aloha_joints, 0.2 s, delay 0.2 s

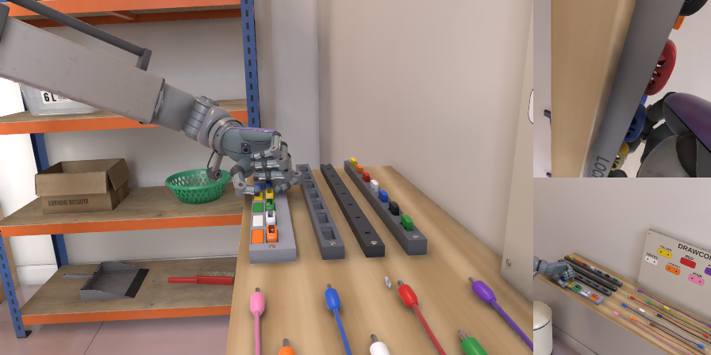R joints -49 65 201 -75 -80 36, 608 318 23, 21 -90 -38, 97 23 0, 4, tips 18 31 104, 18 66 105, 6 35 85, -9 31 78, -18 32 69. Torso joints 697. Base. Camera 740 -242 212, -22 94 -28, 98 21 -5
[-0.851, 1.142, 0.201, -1.313, -1.388, 0.635, 0.05, 0.018, 0.031, 0.104, 0.018, 0.066, 0.105, 0.006, 0.035, 0.085, -0.009, 0.031, 0.078, -0.018, 0.032, 0.069, 0.697, 0.000, 0.000, 0.000]

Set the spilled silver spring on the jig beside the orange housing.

[-0.850, 1.164, 0.195, -1.309, -1.393, 0.612, 0.05, 0.018, 0.031, 0.103, 0.018, 0.066, 0.105, 0.006, 0.036, 0.086, -0.009, 0.031, 0.078, -0.018, 0.032, 0.070, 0.697, 0.000, 0.000, 0.000]
